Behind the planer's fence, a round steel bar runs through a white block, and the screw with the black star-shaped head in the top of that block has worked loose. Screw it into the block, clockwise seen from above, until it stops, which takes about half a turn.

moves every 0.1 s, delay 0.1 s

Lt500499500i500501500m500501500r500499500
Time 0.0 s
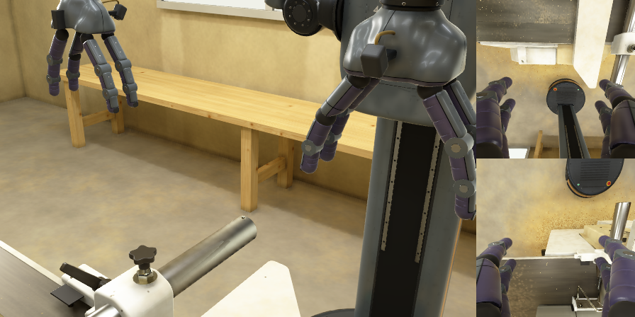C523 R435561478500600500579500439151t522413676i522587676m478587676r478413676e480481573 L545556376500600500421500561151t522588676i522412676m478412676r478588676e649507386

L495501502500496500500t500491500i500509500m500509500r500491500
L487503505500490500500t500488500i500512500m500512500r500488500
L475506509500482500500t500489500i500511500m500511500r500489500
L463509513500474500500t500492500i500511500m500511500r500489500
L456512516500470500500t500495500i500511500m500511500r500489500
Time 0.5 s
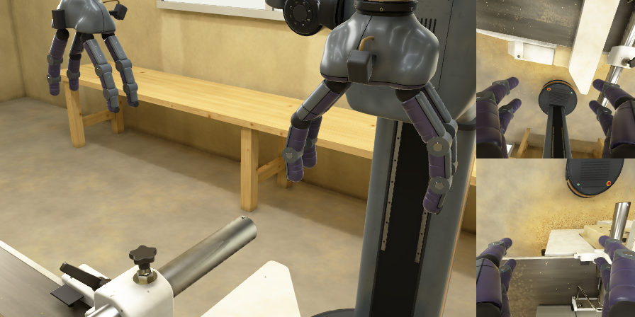C523 R435561478500600500579500439151t522413676i522587676m478587676r478413676e480481573 L535558380500600500408500538128t522574676i522426676m478426676r478574676e639506385

L452514517500469500500t500495500i500511500m500511500r500489500
L451515518499468501500t500494500i500511500m500511500r500489500e455496506
L452515518499468501500t500493500i500511500m500511500r500489500
L453515517499469501500t500492500i500511500m500511500r500489500
L452516517500469501500t500492500i500511500m500511500r500489500
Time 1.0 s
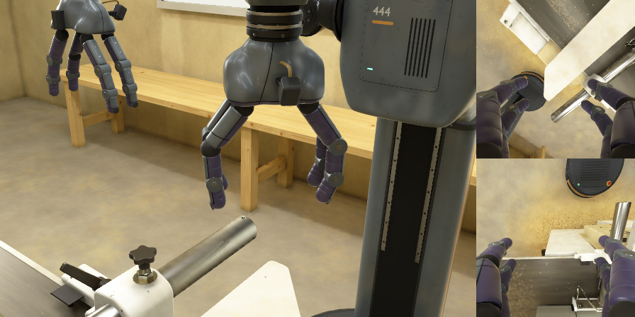C523 R435561478500600500579500439151t522413676i522587676m478587676r478413676e480481573 L508566390501600500402501478101t522564676i522444676m478444676r478556676e613506389

L452518517500469501500t500491500i500512500m500512500r500488500
L452518517499469501500t500491500i500512500m500512500r500488500
L453519516499468501500t500491500i500505500m500505500r500495500
L455519516499467501500t500491500i500505500m500505500r500495500
L461519514499470501500t500489500
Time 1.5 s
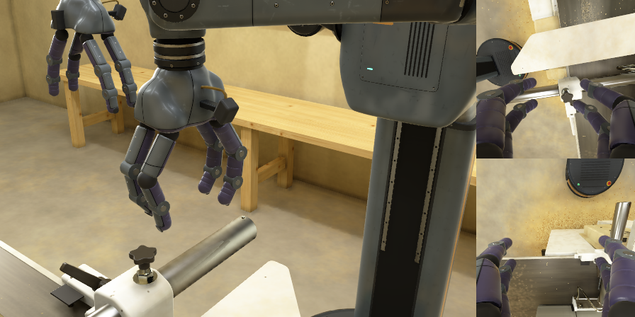C523 R435562478500600500579500439151t522413676i522587676m478587676r478413676e480481573 L482577399501600501433501426074t522550676i522456676m478456676r478544676e587511401

L468516511499475501500t500496500i500509499m500509499r500491499
L477512508499481502500t500485497i500525494m500525494r500475494
L486508505499487502500t500496499i500505499m500505499r500495499
L493504501500493501500t500499500i500493501m500493501r500507501
L497502500500496501500
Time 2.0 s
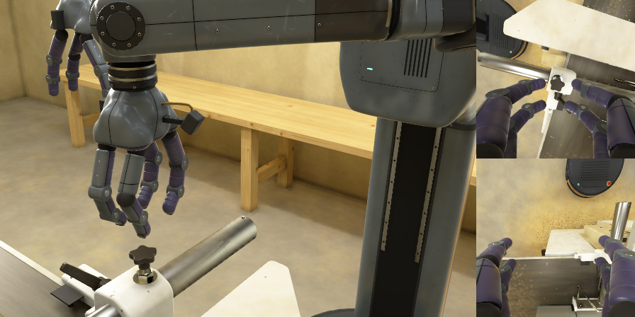C523 R435561478500600500579500439151t522413676i522587676m478587676r478413676e480481573 L470583404501600500461500408052t522539675i522468675m478468675r478532675e576515409

L498501500
L499501500500499500500
hold
hold
hold
hold
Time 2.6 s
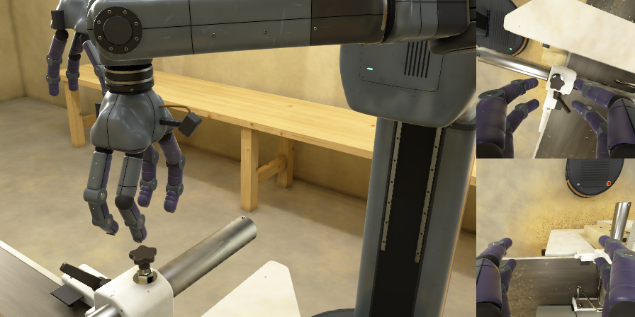C523 R435561478500600500579500439151t522413676i522587676m478587676r478413676e480481573 L470583404500600500463500407063t522541676i522459676m478459676r478541676e576516410

hold
hold
L501499499
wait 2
L500502500t500499500i500501500m500501500r500499500
L499512500t500491500i500509500m500509500r500491500
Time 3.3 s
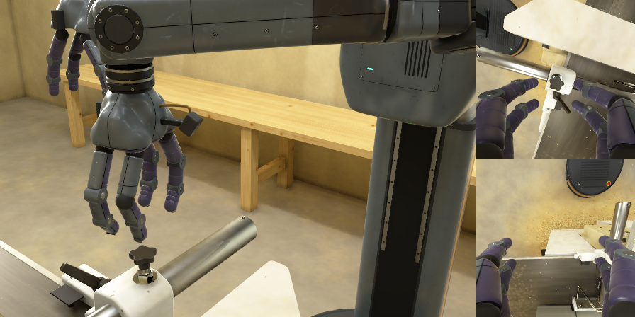C523 R435561478500600500579500439151t522413676i522587676m478587676r478413676e480481573 L470583403500600500463500407062t522541676i522459676m478459676r478541676e576516410

L499523499t500488500i500512500m500512500r500488500
L499529499t500489500i500511500m500511500r500489500
L499529499t500492498i500512497m500512497r500488497
L499524499t500498500i500502500m500502500r500498500
L500517500t500492498i500512497m500512497r500488497
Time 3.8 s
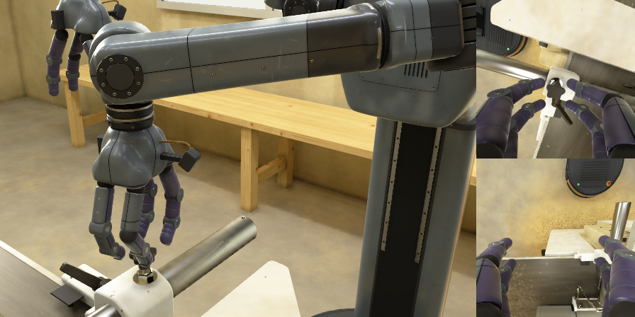C523 R435562478500600500579500439151t522413676i522587676m478587676r478413676e480481573 L469597403500600500463501407033t522527675i522474674m478474674r478526674e575522410

L500509501t500483495i500523492m500523492r500477492
L501504500t500498500i500503500m500503500r500497500
L501502499t500507502i500490503m500490503r500510503
L501501499t500513504i500483505m500484505r500515505
Lt500506502i500487504m500486504r500510503
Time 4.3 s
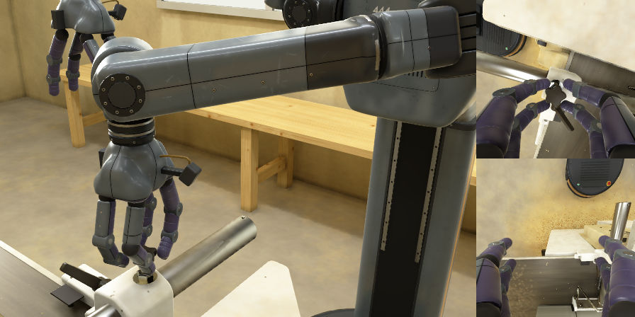C523 R435562478500600500579500439151t522413676i522587676m478587676r478413676e480481573 L469600403500600500463500407032t522526675i522475675m478474675r478525675e575524410

L500500500i500496501m500496501r500503501
Li500501500m500501500
Lm500504499
Lm500503499
hold
Lt500494500i500506500m500506500r500494500
L500500501500501500500m500505500
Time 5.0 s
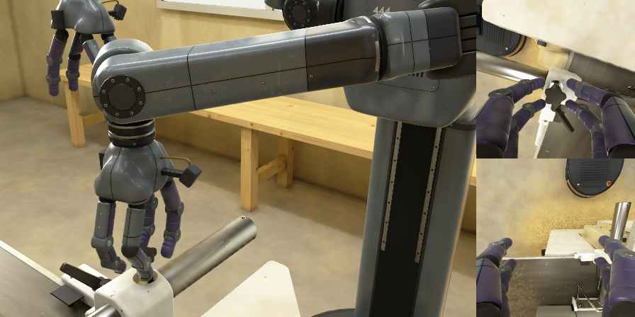C523 R435562478500600500579500439151t522413676i522587676m478587676r478413676e480481573 L469600403500600500463500407037t522528676i522472676m478472676r478528676e575524410

L500499501500502500500t500494500i500506500m500505500r500494500
L500499501500502500500t500494500i500506500m500506500r500494500
L500499500500502500500t500494500i500506500m500505500r500494500
L500500500t500494500i500506500m500505500r500494500
L500500500500501500500t500494500i500506500m500506500r500494500
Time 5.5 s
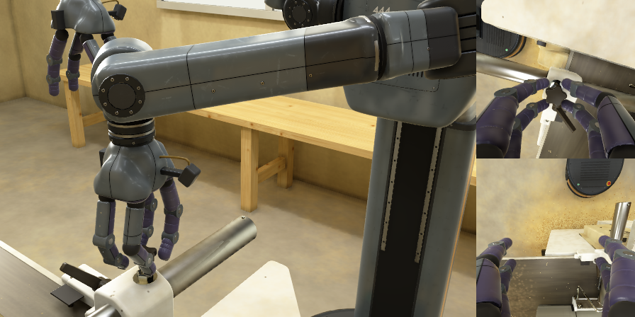C523 R435562478500600500579500439151t522413676i522587676m478587676r478413676e480481573 L469600403500600500460500409017t522517676i522481676m478480676r478519676e574524410

L500500500500502500500t500497500i500506500m500501500r500494500
Lt500500499i500507499r500499499
L500500500500501500500i500508499
Li500508499
L500500500500502500500i500508499
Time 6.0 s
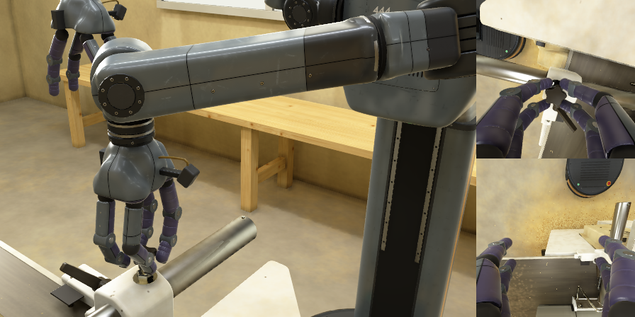C523 R435561478500600500579500439151t522413676i522587676m478587676r478413676e480481573 L469600403500600500457500409011t522516676i522486677m478482676r478517676e574524410

Lt500498499i500506497m500504498r500495498
L500500500500502500500t500493497i500512494m500511496r500488496
L500500500500506501500t500488496i500518491m500517493r500481493
L500499499500512501500t500488495i500520491m500518493r500480492
L500498500500522500500t500491497i500516493m500514495r500484494
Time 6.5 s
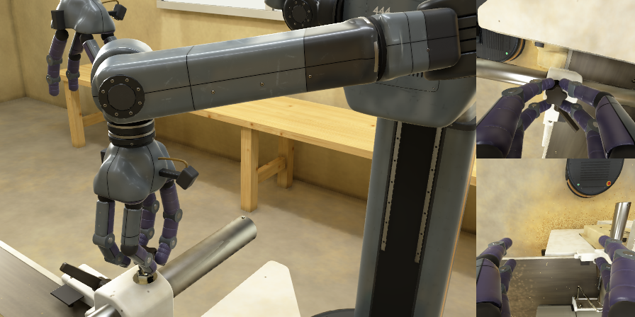C523 R435562478500600500579500439151t522413676i522587676m478587676r478413676e480481573 L469601403500600500450500413005t522513675i522489676m478484675r478515676e575524409

L500498500499533500500t500494498i500514494m500511496r500488495
L500498500499541500500
L500498500500546500500t499492497i500516493m500512495r500486494
L500499500500549500500t499490496i500519491m500515494r500483493e501498500
L500499500500550500500t499490495r500482492
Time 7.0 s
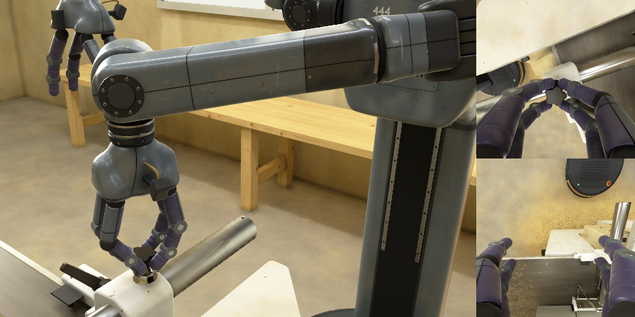C523 R435561478500600500579500439151t522413676i522587676m478587676r478413676e480481573 L469601403500600500405500468005t522513675i522489676m478485675r478515676e575524410

L501498500500550500500
L501498500500549500500
L500498500500549500500
L501498500500550500500
L501498500500550500500
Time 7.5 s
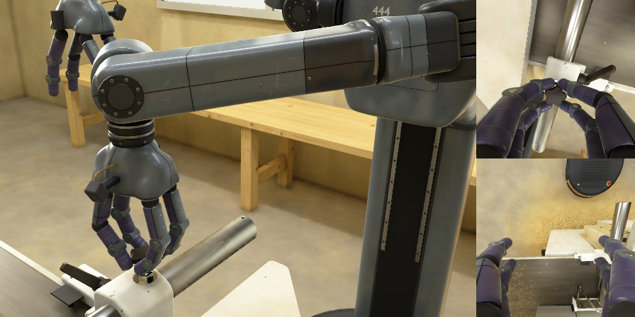C523 R435562478500600500579500439151t522413676i522587676m478587676r478413676e480481573 L469601403500600500419500558005t522513675i522489676m478485675r478515675e575525409

L500498499500549500500
L500498499500549500500
L500498499500548500500
L500498499500544500500
L500498499500539500500
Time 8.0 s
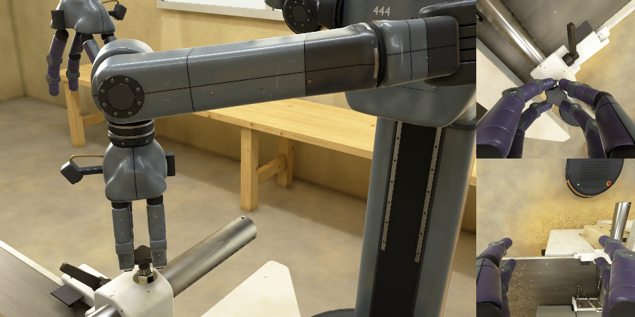C523 R435561478500600500579500439151t522413676i522587676m478587676r478413676e480481573 L469601403500600500498500600005t522514675i522489676m478486675r478515675e575526409

L500498499500534500500
L500498499500528501500
L500498499500523501500
L500498499500519500500
L500498500500517500500
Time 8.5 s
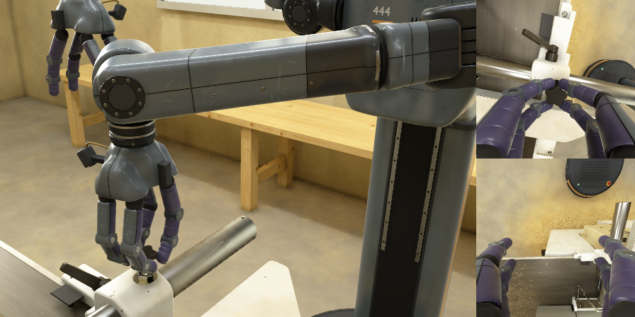C523 R435561478500600500579500439151t522413676i522587676m478587676r478413676e480481573 L469601403500600500551500586005t523513674i522489676m478488674r478516676e575527409

L500498501500516500500m500510496
L500498502500514500500
L500497502500511500500m500506497r500482492
L500497503500508500500t497492497r500488495
L500497503500506500500
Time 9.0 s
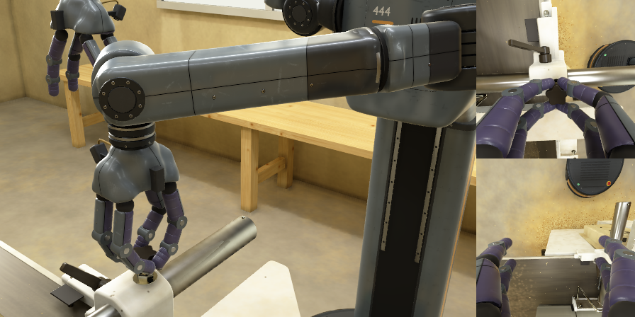C523 R435562478500600500579500439151t522413676i522587676m478587676r478413676e480481573 L469601402500600500570500572003t525511674i522488676m478493673r478509673e575527409

L500497503500505500500m500508496r500489495
L500497503500505500500
L500497503500505500500
hold
hold
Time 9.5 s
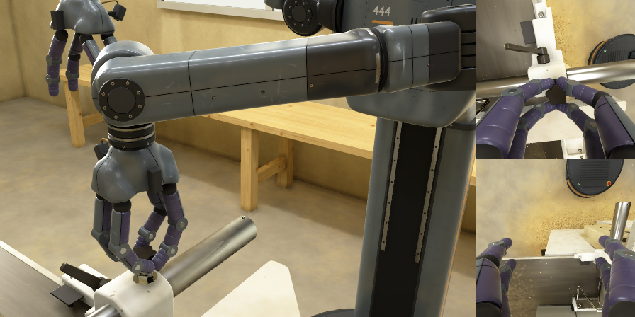C523 R435562478500600500579500439151t522413676i522587676m478587676r478413676e480481573 L469601402500600500574500567003t526510674i522488676m478494673r478509673e575527409

L500496503500504500500t497494497
L500496503500505500500t497503500i500508495m500496500r500500499
L500495504500505500500t497520502i500485499m500476503r500520502
L500494504500505500500t497529503i500470500m500463504r500534503
R501499501 L499494503500505501500t497530501i500468499m500460503r500533502
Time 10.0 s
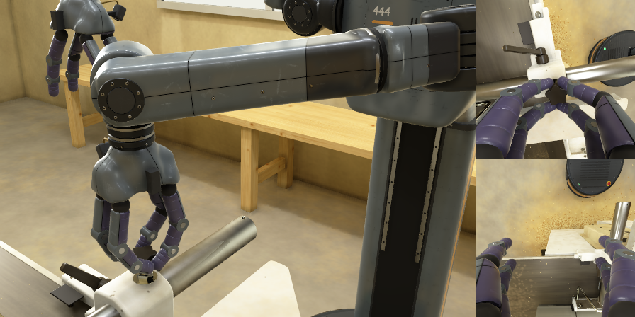C523 R435562478500600500579500439151t522413676i522587676m478587676r478413676e480481573 L469600403500600501577499564020t524521675i522482676m478486674r478518674e575527409

L500497501499504500500t499519500i500477500r500521501
L500495500t499508500i500491500m500491500
L500489500500501500500i500498500
L502478500m500501500
R501499501 L505469501
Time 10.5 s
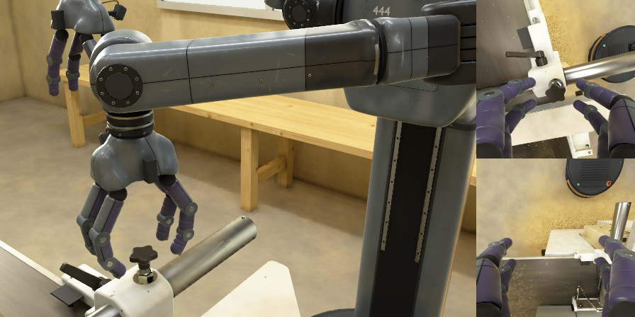C523 R435562478500600500579500439151t522413676i522587676m478587676r478413676e480481573 L469596403500600500580500560071t522545676i522455676m478454676r478545676e575524409

L509462503
L513459505e511475493
L517461507e516476490
R500500499 L522465508
L524472509
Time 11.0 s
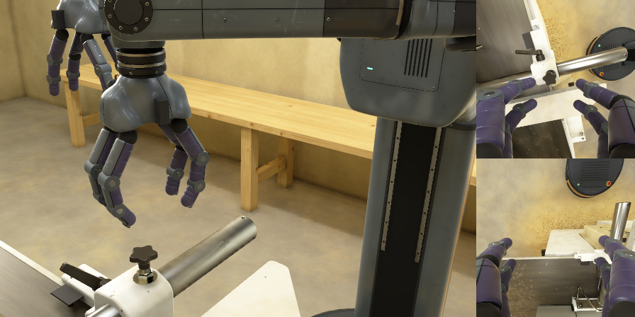C523 R435561478500600500579500439151t522413676i522587676m478587676r478413676e480481573 L476575406499600500580501560071t522545676i522455676m478455676r478545676e584512403

L523477509
L518484507
L512489505
hold
L501499501
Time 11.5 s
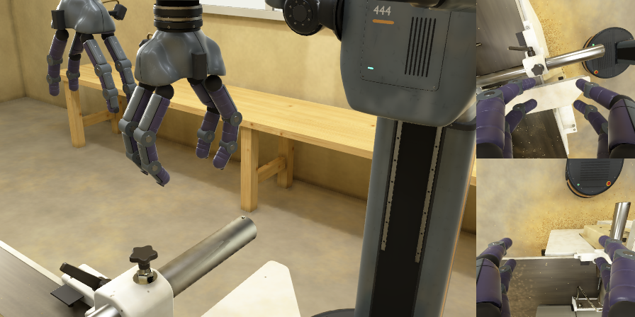C523 R435561478500600500579500439151t522413676i522587676m478587676r478413676e479481573 L485565410499600500580501560071t522545676i522455676m478455676r478545676e591508399

hold
hold
hold
hold
hold
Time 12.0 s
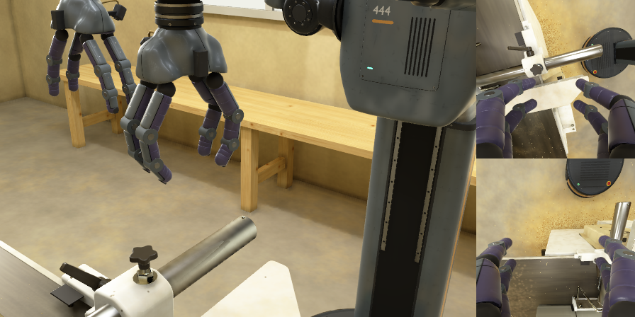C523 R435562478500600500579500439151t522413676i522587676m478587676r478413676e480481573 L485565410500600500580500560071t522545676i522455676m478455676r478545676e591508399

hold
hold
hold
hold
hold
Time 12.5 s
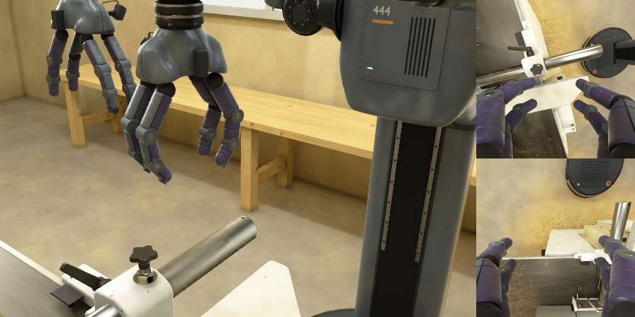C523 R435562478500600500579500439151t522413676i522587676m478587676r478413676e480481573 L485565410500600500580500560071t522545676i522455676m478455676r478545676e591508399

hold
hold
hold
hold
hold
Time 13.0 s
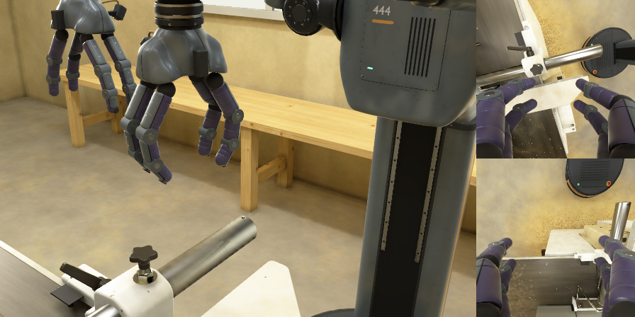C523 R435562478500600500579500439151t522413676i522587676m478587676r478413676e480481573 L485565410500600500580500560071t522545676i522455676m478455676r478545676e591508399

done
